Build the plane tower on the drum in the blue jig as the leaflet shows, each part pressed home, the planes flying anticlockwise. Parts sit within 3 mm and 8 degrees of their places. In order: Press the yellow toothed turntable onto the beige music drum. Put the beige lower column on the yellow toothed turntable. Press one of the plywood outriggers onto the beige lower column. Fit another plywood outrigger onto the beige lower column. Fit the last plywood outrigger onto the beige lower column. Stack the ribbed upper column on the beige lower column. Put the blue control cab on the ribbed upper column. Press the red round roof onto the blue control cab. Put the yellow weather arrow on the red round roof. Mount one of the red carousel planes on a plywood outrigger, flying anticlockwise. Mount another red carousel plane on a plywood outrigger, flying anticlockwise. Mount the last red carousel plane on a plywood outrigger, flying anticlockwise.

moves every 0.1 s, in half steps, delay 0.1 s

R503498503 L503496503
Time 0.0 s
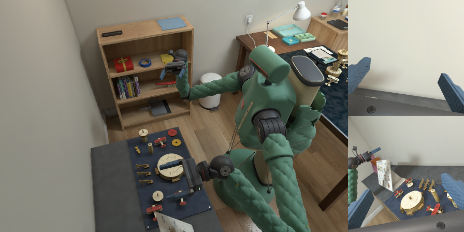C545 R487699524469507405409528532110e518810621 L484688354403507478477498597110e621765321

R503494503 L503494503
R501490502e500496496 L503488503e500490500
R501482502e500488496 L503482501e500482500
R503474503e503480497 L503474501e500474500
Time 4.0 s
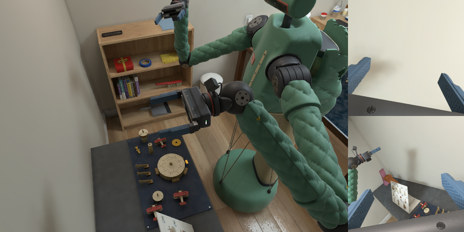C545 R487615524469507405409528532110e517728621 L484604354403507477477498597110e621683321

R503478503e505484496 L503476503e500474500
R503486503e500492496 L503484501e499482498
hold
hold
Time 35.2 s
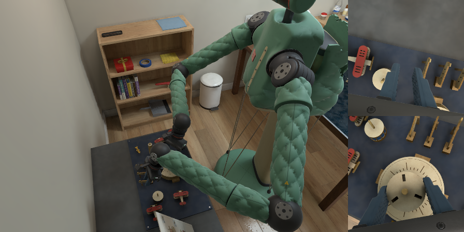C545 R486758428470588463422500563055e505720575 L459754392463592489470500595022e585691330

hold
hold
R503496503
hold
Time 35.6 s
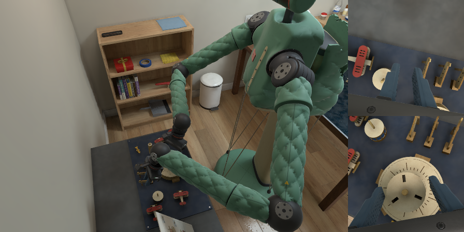C545 R486758428470588463422500563074e505720574 L459754392463592489470500595022e585691330

R501488504
R501480502
R501462502
R501444504502500499496 L501498504
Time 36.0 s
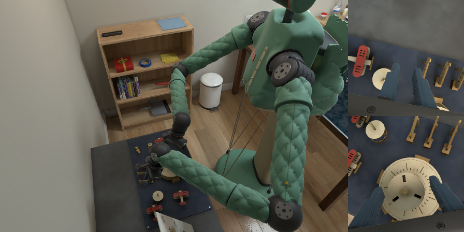C545 R486754428470588463422500563074e505718574 L459754392463592489470500595022e585691330

R492434514502504499500 L503504514
R478436528500510500486 L502514527
R461454549500520500500 L500530551
R442470567502528499473 L499540569
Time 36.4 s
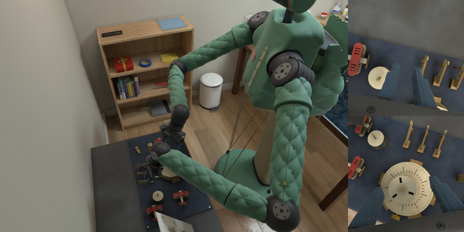C545 R483743432468588465426500567072e502714576 L459757396463592489470500595022e583693331

R429490583501534497500 L501538564
R417500596501540497487 L501526547
R417506596501540497500 L502512523
R417506596502540499491 L504502509
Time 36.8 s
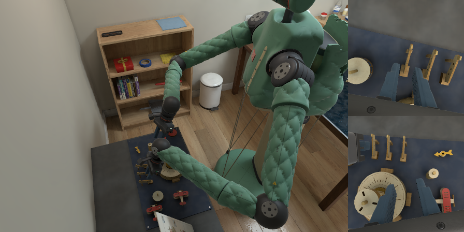C545 R468742449462589474444501583034e502713586 L458764407463592489470500595022e579702336

R427506588502536499500
R439504575502532499497
R456500553502522499500
R471500537502514499500
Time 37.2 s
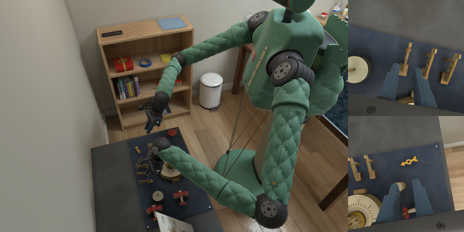C545 R453744465458590485466500594022e503713595 L458764407463592489470500595022e579702336

R488500518500508500500
hold
R503496501
hold
